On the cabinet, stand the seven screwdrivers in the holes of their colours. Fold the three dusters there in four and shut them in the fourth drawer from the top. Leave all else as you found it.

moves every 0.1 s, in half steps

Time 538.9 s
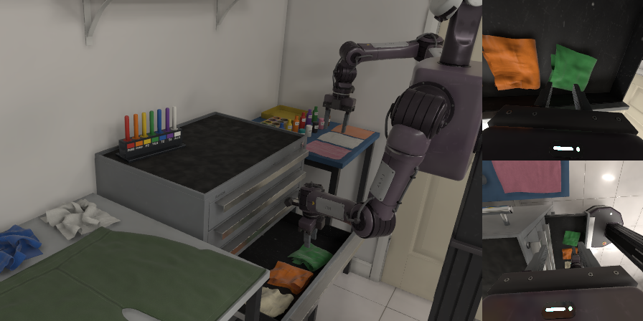C522 R600624652494599492585500447060e677542660 L580713591510599514555483582040e596633501

L532576505480500513500
L528584505479500516500
L517576502486500512500
L510562497492500507500
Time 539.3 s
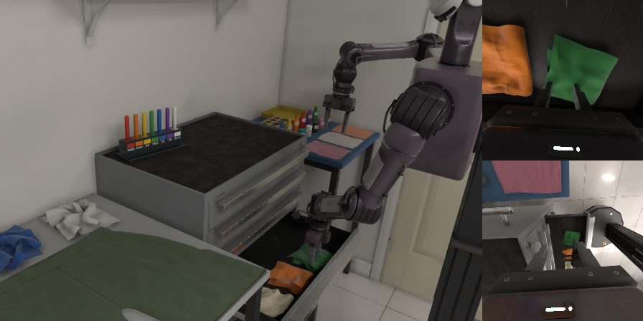C522 R600624653494599491585500447060e677542660 L584731592500600501555499583040e592630514

L515538490
L519516485
L515506485
hold
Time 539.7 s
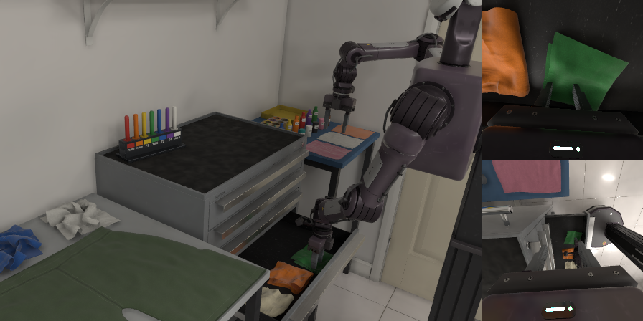C522 R600624652494599492585500447060e677542660 L587734590500600500556500583040e593629516

L502500499
hold
hold
hold
L501490497
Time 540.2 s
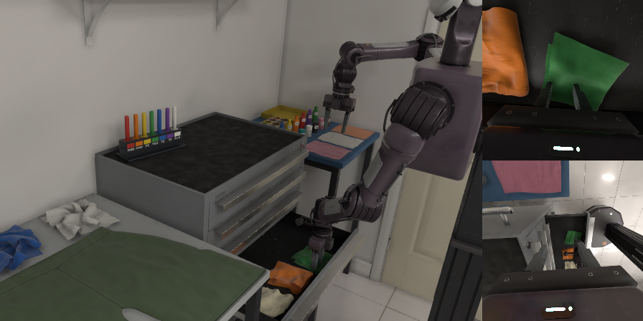C522 R600624653494599491585500447060e677542660 L587734590500600500556500583040e593629516

L501480497
L501470497e507508480
L500462496e507508476
L502456495
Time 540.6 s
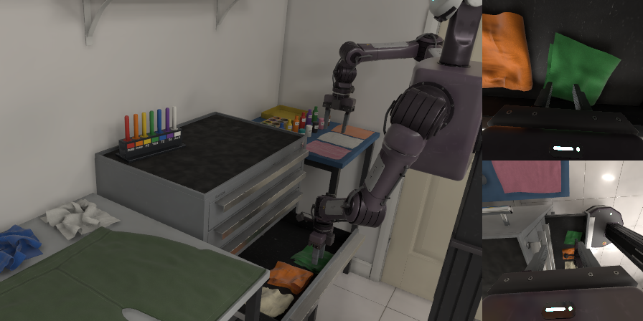C522 R600624653494599491585500447060e677542660 L587728590500600500555500583040e594631511

L499452494
L500450491
L499450489500498500500
L503452485
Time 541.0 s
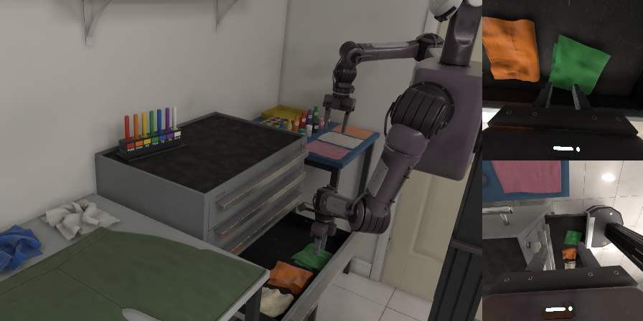C522 R600624653494599491585500447060e677542660 L587717588500600500555500583040e595632504

L504454482
L502460483
L502466487
L501474490
